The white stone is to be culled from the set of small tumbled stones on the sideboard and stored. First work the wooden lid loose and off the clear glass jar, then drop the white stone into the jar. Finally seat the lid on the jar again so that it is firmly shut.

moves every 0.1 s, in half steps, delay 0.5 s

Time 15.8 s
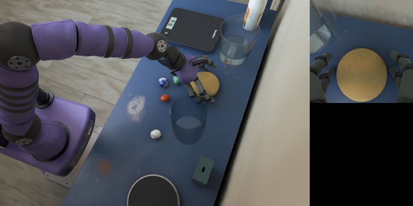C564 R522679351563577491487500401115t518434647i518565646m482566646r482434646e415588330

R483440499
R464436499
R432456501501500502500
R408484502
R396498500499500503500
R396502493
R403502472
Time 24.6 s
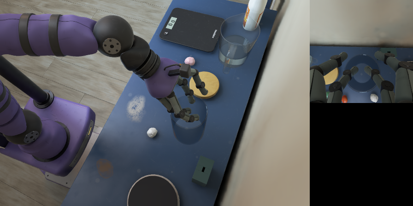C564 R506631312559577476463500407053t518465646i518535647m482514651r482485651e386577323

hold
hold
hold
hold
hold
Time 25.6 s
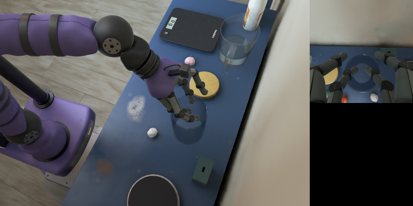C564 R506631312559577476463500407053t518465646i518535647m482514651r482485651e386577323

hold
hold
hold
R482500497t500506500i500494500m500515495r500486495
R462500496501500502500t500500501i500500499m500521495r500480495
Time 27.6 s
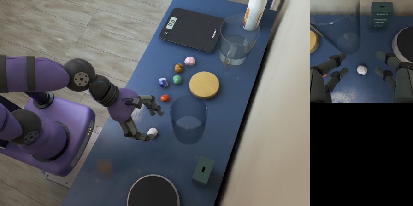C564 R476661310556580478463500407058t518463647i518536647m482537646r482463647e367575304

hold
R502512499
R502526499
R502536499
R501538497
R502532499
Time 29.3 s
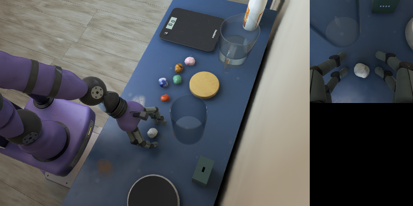C564 R476679309555580479464500407058t518463647i518536647m482536646r482464647e378575315

Rm500490500r500509500
Rm500491500r500506500
Rm500494500r500501501
R503504501500500500500
hold
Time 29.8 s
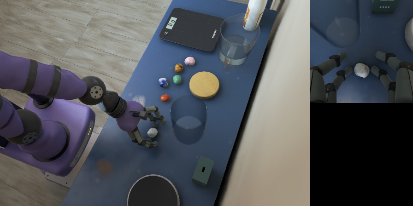C564 R476678309556580479464501407058t518463647i518536647m482528650r482473651e378575315

hold
R503506501
R503496501
R503480501
R501452502m500496500r500503500
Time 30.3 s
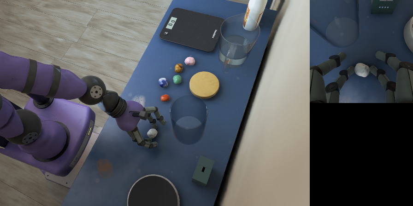C564 R476678309555581478463500407058t518463647i518536647m482525651r482478651e378575315

R500428500499500498500
R500414500
R500406500499500498500e459504448
R500400500
R503398501501500497500
R517404501
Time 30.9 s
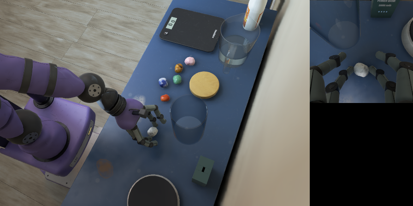C564 R476673309555580478463500407058t518463647i518536647m482523651r482476652e374575312

R537414502498500497500
R563432505
R583458506
R591480508498500497500
R583494506
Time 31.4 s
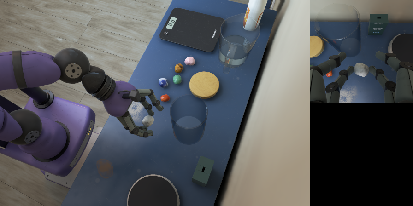C564 R477647309557579478464500407058t518463647i518536647m482524652r482476652e364576300

R566500503
R547504503
R524502501
R509500499
hold
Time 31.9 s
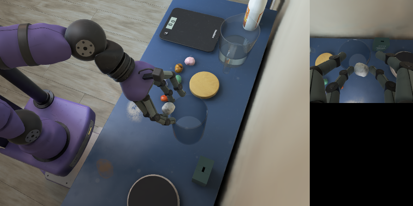C564 R495631311558578477464500407058t518463647i518536647m482524652r482476652e376575313

hold
hold
hold
R500516500
R500532500
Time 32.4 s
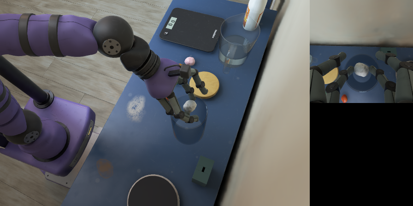C564 R506631311559577477464500407058t518463647i518536647m482524652r482476652e386577323

R500536500
R500530500
R500518500
hold
hold
hold
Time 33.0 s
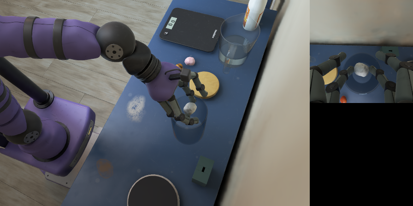C564 R506636311559577477464500407058t518463647i518536647m482524652r482476652e386577323

Rt500506500i500495500m500507499r500493499
Rm500509499r500491499
Rm500509499
Rm500504498r500496498
Rm500501498r500498498
Ri500499500m500500498r500499498
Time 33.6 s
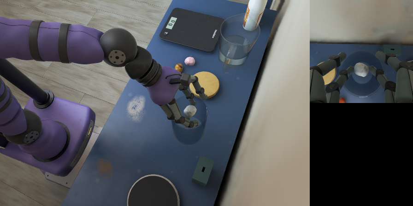C564 R506639311559577477464500407057t518463647i518536647m482524652r482476652e387577324

Rm500499498r500500498
Rm500499498r500501498
Rr500501498
hold
hold
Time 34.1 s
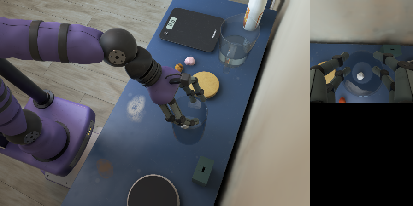C564 R506639311559577477464500407047t518468647i518532647m482532649r482468650e387577324

hold
Rm500501500
hold
hold
hold
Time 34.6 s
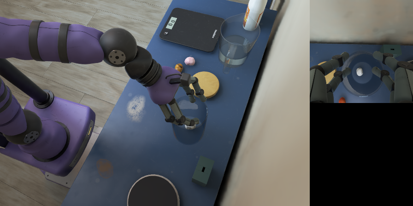C564 R506639311559577477464500407047t518468647i518531647m482530647r482469647e387577324

hold
hold
hold
hold
R498482501t500499500i500501500m500501500r500499500
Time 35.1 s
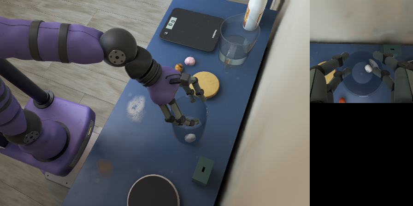C564 R506639311559577477464500407047t518468647i518531647m482531647r482469647e387577324

R503466508500496500500t500494500i500507500m500507500r500493500
R514468534500494500500t500488500i500512500m500512500r500488500
R524480560500492500500t500484500i500516500m500516500r500483500
R531490582500490500500t500483500i500518500m500518500r500482500
R534496587502492499500t500483500i500518500m500518500r500481500
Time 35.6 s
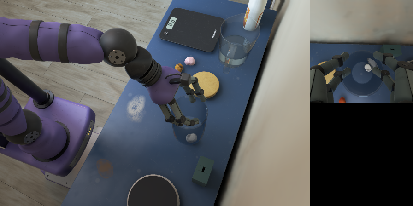C564 R506639311559577477464500407047t518468647i518531647m482531647r482469647e387577324

R537510591500490500500t500483500i500518500m500518499r500482499
R536522589499488498500
R530544576499490498500e537514517
R523568559500490500500e536512501
R515586535502488499500e532512494
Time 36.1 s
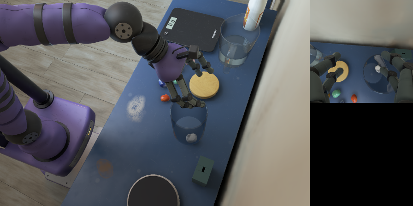C564 R512633326560577481470500405086t518449647i518550647m482550647r482450647e390578327

R509592525502488499500e528510492
R504584517500492500500e528510492
R503572512500494500500e526510493
R504552509502494499500e520508494
R503534505e513506499
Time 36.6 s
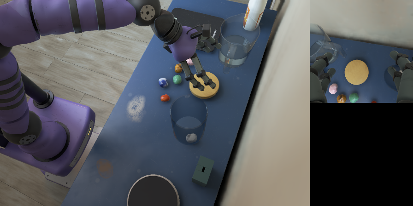C564 R520645346562577486479499402114t518435647i518565647m482565647r482435646e401582332

R499516503500498500500
R498504501
hold
hold
R500514500
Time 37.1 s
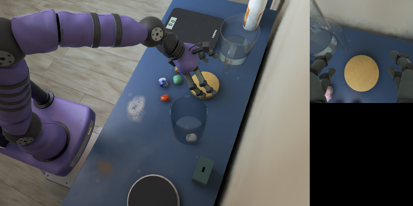C564 R521665351563577491486500401115t518434647i518565647m482565646r482435646e409585331

R500528500
R500538500
R500540500
R500534500
R500524500
R500512500
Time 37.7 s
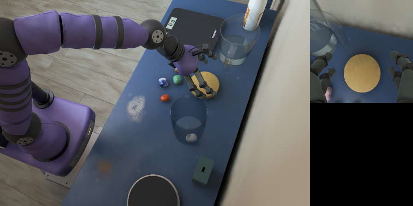C564 R521667351563577492487500401115t518434647i518565647m482565646r482435646e410586331

hold
hold
Rm500492501r500508501
Rm500484503r500516503
Rm500485502r500516502
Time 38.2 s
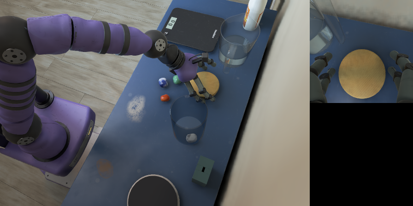C564 R521677351563577491487500401115t518434647i518565647m482565646r482435646e413588334

Rm500487501r500512501
Rm500485501r500513501
Rm500484501r500515501
hold
hold
hold
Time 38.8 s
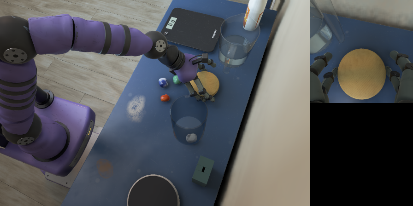C564 R521677351563577491487500401115t518434647i518565647m482556648r482445648e413588334

R500484500
R499464498500502500500
R499440498500506500500
R498424497500508500500
R497412492500508500500
R494406487500508500500e474486488
R495402484500508500500e473486491
R492404484500508500500
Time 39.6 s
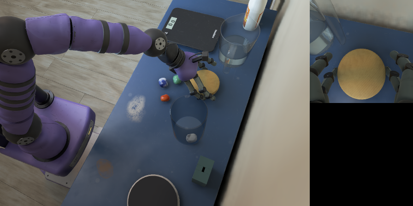C564 R521674351563577491486500401114t518434647i518565647m482554648r482445648e412587333

R488410470500508500500
R484420456500510500500
R475444435500510500500
R468472421500510500500
R464488411500510500500
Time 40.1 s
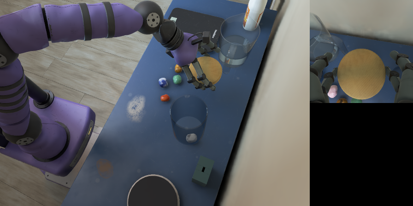C564 R520650348562577486479500402114t518434647i518565647m482554648r482445648e405583329

R466496413500508500500
R468502421500508500500
R473504432498506501500
R480508451498504501500
R487510468500504500500
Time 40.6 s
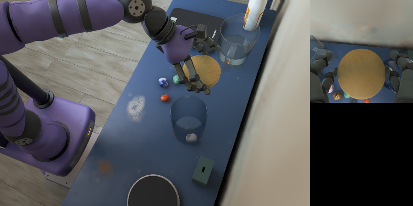C564 R514632333561577481470500405114t518434647i518565647m482554648r482445648e396579323

R493506485
hold
R500500500
hold
R500502500
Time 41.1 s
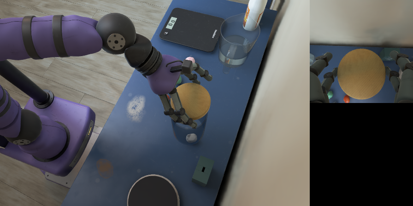C564 R506632313559577477464500407114t518434647i518565647m482554648r482445648e387576317

R499512498
R501522497
R502524499
R500522500
R498512501
hold
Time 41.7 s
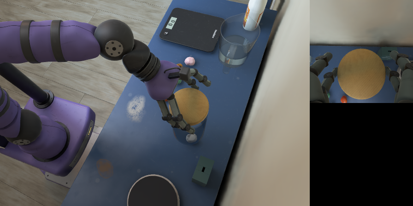C564 R506634311559577477463500407114t518434647i518565647m482554648r482445648e386576317

hold
Rm500507500r500493500
Rm500508500r500492500
Rm500509499r500491499
Rm500509499r500491499
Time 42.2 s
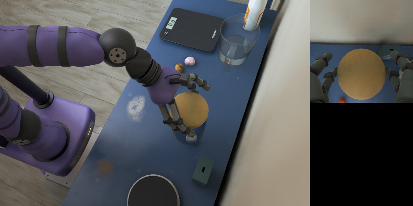C564 R506639311559577477463500407114t518434647i518565647m482554648r482445648e387576317

Rm500505499r500496499
Rm500502499
Rr500501499
hold
hold
R500482500
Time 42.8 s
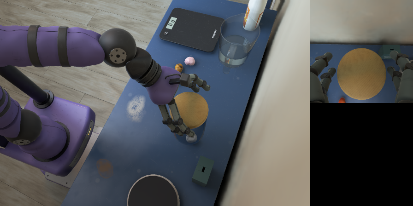C564 R506639311559577477463500407115t518434647i518565647m482565648r482434648e387576317

R500466500
R498462501
R498468501
R500482500
hold
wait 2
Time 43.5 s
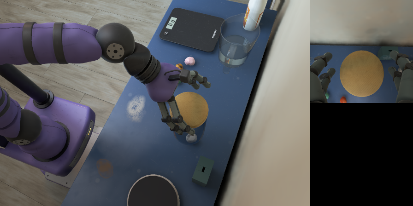C564 R506634311559577477463500407115t518434647i518565647m482566647r482434647e387576317

Rt500508500i500494500m500495500r500507500
Rt500516503i500485503m500484503r500517503
R500498500t500516502i500485502m500484502r500517502
Rt500514500i500487501m500486501r500515501
Rt500509499i500492499m500491499r500509499
Rt500508499i500493499m500493499r500507499
Rt500506498i500494498m500493498r500506498
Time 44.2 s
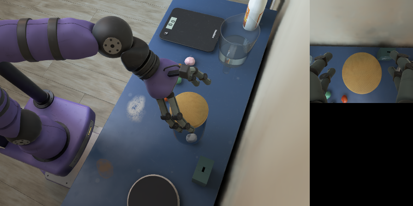C564 R506631311559577477463500407111t518436647i518564647m482565647r482436647e386576317

Rt500503499i500494499m500494499r500504499
Ri500496499m500496499
hold
hold
R500510500
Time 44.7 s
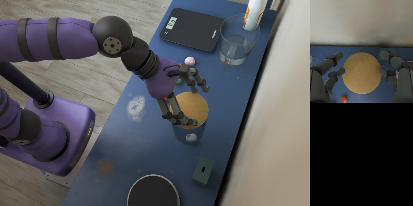C564 R506631311559577477463500407072t518457648i518546648m482545648r482456648e386576317

R501522502
R501522502
R498518501
R500524500
R500526500
R500518500
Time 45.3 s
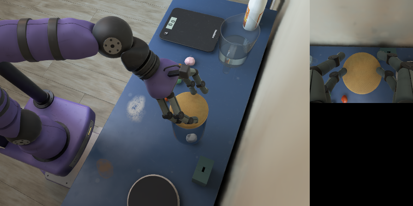C564 R506632311559577477463500407063t518460647i518540647m482539647r482460647e386576317

R500504500m500498502
R500486500r500501502
R498470501m500498502
R498466501m500499500r500501500
R500474500m500500499r500500499
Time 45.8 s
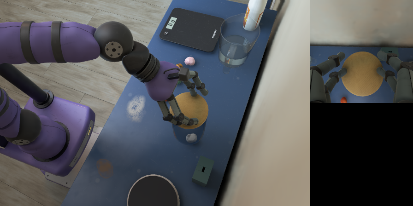C564 R506634311561576477463500407063t518460647i518540647m482540646r482461646e386576317

R500486500m500501499
hold
hold
hold
R494484502t500495500i500505500m500506500r500494500
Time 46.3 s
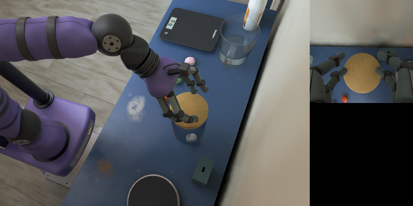C564 R506629311559577477463500407063t518460647i518540647m482538648r482461648e386576317

R487466506t500489500i500511500m500512500r500489500
R470450512t500485500i500516500m500516500r500484500
R454444517t500483500i500518500m500518500r500482500
R446448520t500483499i500518499m500518499r500482499
R447458522t500481499i500518499m500518499r500482499
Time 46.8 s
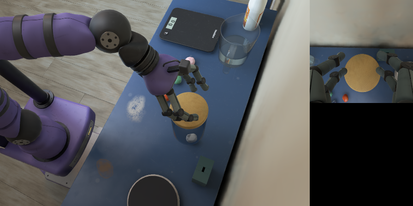C564 R506627311559577477463500407063t518460647i518540647m482539647r482461647e386576317

R457468518t500490500i500513499m500513499r500487499
R470478509t500494501i500507500
R488490503t500497500r500498500
Rt500499499
R500500500
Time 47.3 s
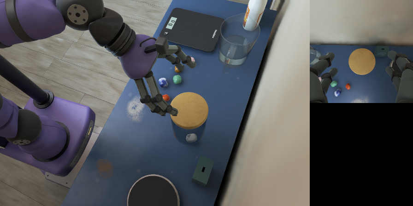C564 R495614316559577477463500407112t518436647i518564647m482564647r482437647e378575316

hold
hold
hold
Rt500499501
hold
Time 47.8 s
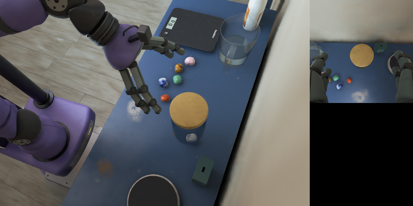C564 R490610318559577477463500407126t518426646i518574647m482574646r482426646e372575315

hold
hold
hold
hold
hold
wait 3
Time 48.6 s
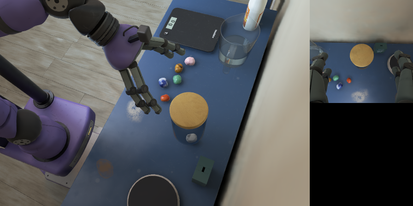C564 R490610318559577477463500407126t518425647i518574647m482574646r482426646e372575315

hold
hold
hold
hold
hold
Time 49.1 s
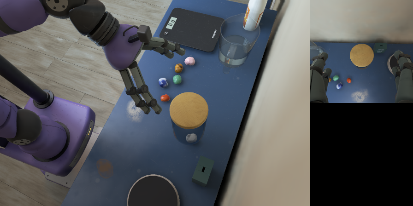C564 R490610318559577477463500407126t518425647i518574647m482574646r482426646e372575315

done
